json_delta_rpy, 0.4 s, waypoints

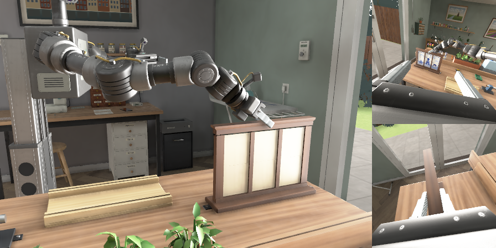R 754 -529 257, 77 15 -61, 19 -98 0, 30. L 443 16 439, 44 -89 -12, -90 -44 -4, 110. Base. Camera 351 -1402 461, 16 96 -22, 99 -17 0

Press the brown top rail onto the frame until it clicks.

{"right": {"position": {"x": 0.1, "y": 0.4, "z": -4.4}, "rotation": {"roll": 0.1, "pitch": 0.4, "yaw": 0.9}, "grip": 0.00}, "left": {"position": {"x": -0.8, "y": 0.6, "z": -0.2}}, "base": {"forward": 0.1, "left": 0.0, "turn_left": 0.0}}
